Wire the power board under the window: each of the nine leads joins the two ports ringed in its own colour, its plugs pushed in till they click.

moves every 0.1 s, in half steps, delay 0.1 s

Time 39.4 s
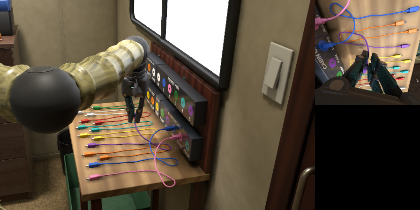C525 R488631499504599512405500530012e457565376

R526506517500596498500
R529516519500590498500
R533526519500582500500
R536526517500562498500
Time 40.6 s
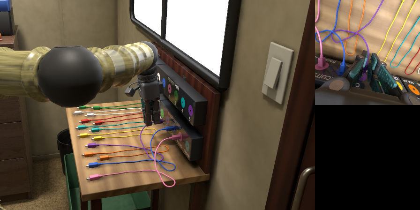C525 R501637505513599504468501595012e464560388

R500498502
R502496502502500500500
R504496502
R506496500
R508496502
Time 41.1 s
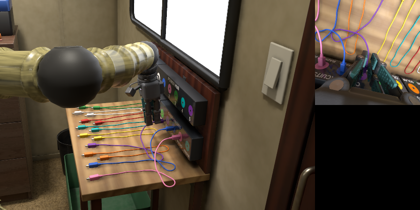C525 R501637505513599505468500595012e464560388

R508498504
R508498506
R510498506
R512500506
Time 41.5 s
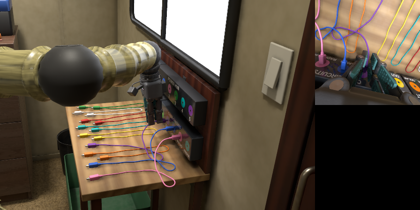C525 R503636505513599505468500595012e464559389

R514500506
R516500506
R518500507
R520500509
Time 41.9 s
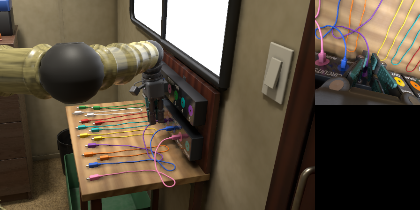C525 R504636506512599504468500595012e465559391

R520500509
hold
R518500507
R502502502500500498500
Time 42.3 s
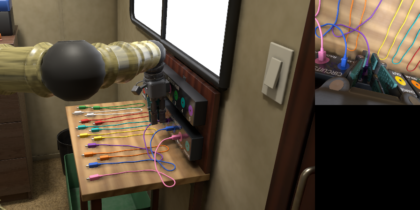C525 R505636506511599504468500595012e465558392

hold
R502500502502500498500
hold
R502500504
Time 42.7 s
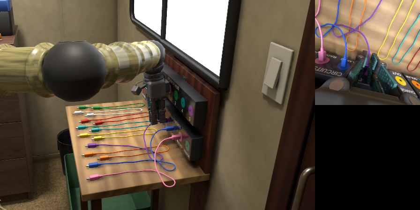C525 R505636506512599504468500595012e465558391

hold
R500500502500500500500
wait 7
R498500500500500500514
hold
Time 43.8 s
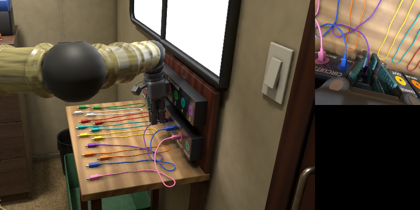C525 R505636506512599504468500595012e465558391

hold
R500498502
R500496502
R494490500500500498500
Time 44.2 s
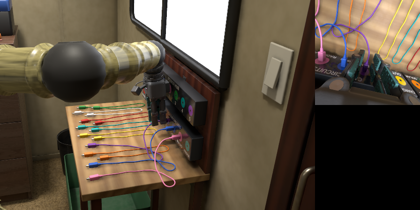C525 R505636506512599504468500595026e465558391

R484478496502498498500
R464456493502490498500
R446434492500480500500
R436414498498458500500
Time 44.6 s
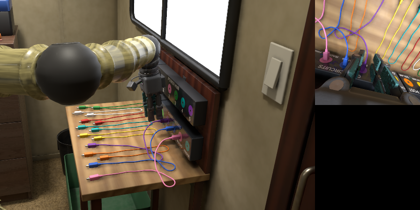C525 R499628505513599506461499592026e462558386

R432402506498434502500e485490478
R432404514496414502500e492488492
R433414520496400502500
R433434524496392502500
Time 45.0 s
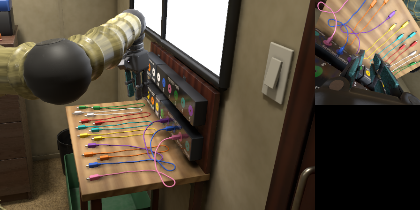C525 R484608507508599510416501555026e460555383

R433454524494390502500
R433476524494390502500e509486522
R433492524496390502500e511492524
R435508522496392500500e513494526
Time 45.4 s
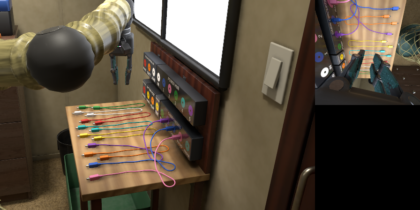C525 R470602512499600509403502477026e461551387

R435520522496392500500e515492530
R435542524496390500500e519498535
R437562524498392500500e521504539
R437584522498392498500e523508543
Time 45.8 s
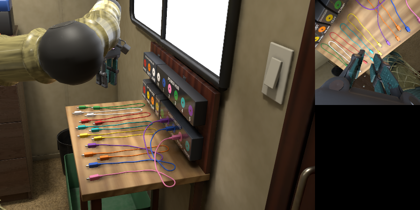C525 R457611517495600504449501414026e465550395

R437596520498394498500e525514547
R443602520498402498500e527518549
R453600517500418500500e525522547
R466592511502442500500e519524537
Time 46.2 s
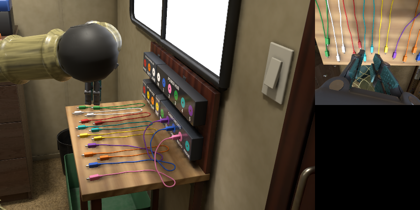C525 R445632521496600499518499402026e471554406

R480578507502464500500e515526524
R490554504502484500500
R498534502
R500514500
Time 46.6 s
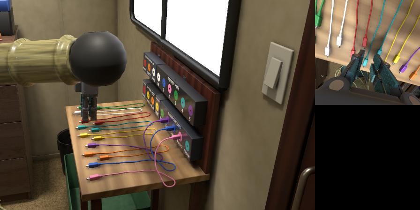C525 R442645522496600499534500406026e473558410

R500504500
hold
hold
R496502498498500500495
R492506498498502500500
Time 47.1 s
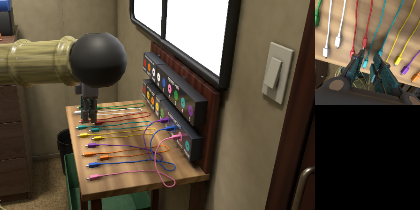C525 R442646522496600499534500406026e473558410

R486512496
R482518493498504500500
R482522493
R488522496500502502500
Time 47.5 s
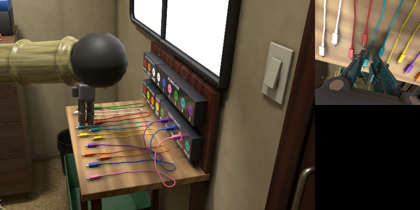C525 R439649521496600498532499405021e474559412

R496516498
R502510500
R510506504
R518502507
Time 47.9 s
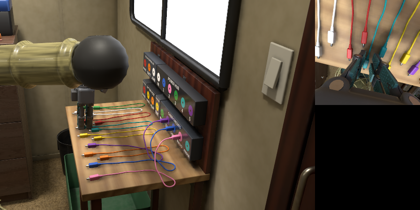C525 R440652521495600498532500405021e474560412

R518500507
R514500504
hold
R502500502
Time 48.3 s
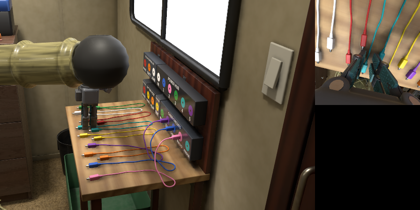C525 R443652521495600498532500405021e474560412

R500500502500500498479
R500500500
hold
hold
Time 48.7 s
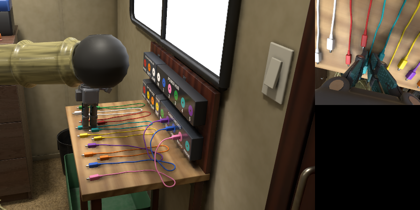C525 R443652522496600498532499405012e474560412

hold
hold
R498488500e498502496
R500474500500502500500e496498492
R508452494500512500500e491490478
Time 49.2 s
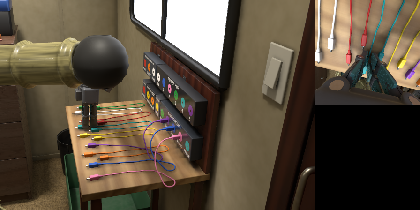C525 R443650521496600498531499405012e474560411

R518432487500524502500e483484461
R533422469498548502500e476490437
R549426451498570502500
R566444438500590502500
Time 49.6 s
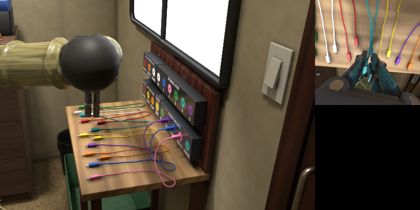C525 R450635515494600500498500400012e468558398

R576466430500604502500
R580484426498610500500e455544407
R582496426498610500500
R582500424500610500500
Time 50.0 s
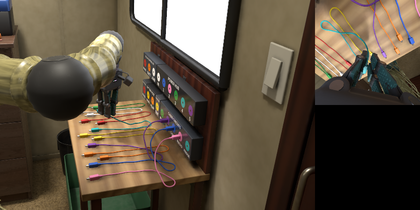C525 R466630500494600505427499431012e458566378

R580500424500610500500
R580500424500612498500
R582500426500612498500
R580502426500610498500
